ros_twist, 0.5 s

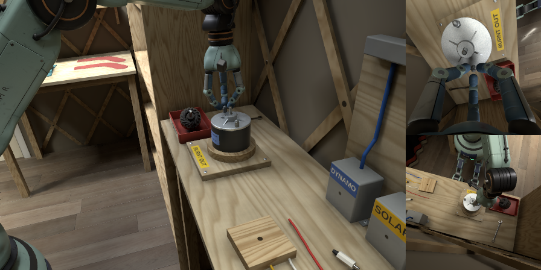R 519 191 135, 0 -9 -100, -66 75 -7, 15, tips 0 -15 147, 13 7 146, -14 8 147. Base. Camera 286 -496 442, 21 85 -48, 96 -27 -6

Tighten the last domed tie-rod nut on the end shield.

twist: {linear: {x: 0.000, y: 0.000, z: -0.017}, angular: {x: 0.01, y: 0.14, z: 1.54}}
gripper: {position: 0.015}
thumb: {thumb_x: 0.000, thumb_y: 0.000, thumb_z: 0.000}
index: {index_x: 0.000, index_y: 0.000, index_z: 0.000}
middle: {middle_x: 0.000, middle_y: 0.000, middle_z: 0.000}
cmd_vel: {linear: {x: 0.000, y: 0.000}, angular: {z: 0.000}}
